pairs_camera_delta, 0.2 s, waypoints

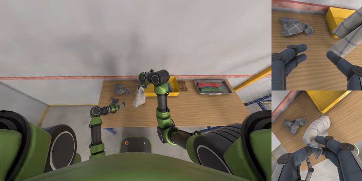R 53 -44 694, -6 27 96, 84 53 -10, 0, tips 0 -2 140, 12 4 145, -12 4 144. L -137 102 803, 30 -26 92, 95 11 -28, 40, tips 0 29 146, 12 -28 147, -12 -28 147. Base. Head 0 58. Camera 978, 0 -53 -85

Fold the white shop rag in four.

R: position x=+0 y=+0 z=+0 thumb thumb_x=+0 thumb_y=+19 thumb_z=-12 index index_x=+0 index_y=-18 index_z=-10 middle middle_x=+0 middle_y=-17 middle_z=-9 | L: position x=+0 y=+0 z=+0 grip=-1 thumb thumb_x=+0 thumb_y=+0 thumb_z=+0 index index_x=+0 index_y=+0 index_z=+0 middle middle_x=+0 middle_y=+0 middle_z=+0 | base forward=+0 left=+0 turn_left=+0.0
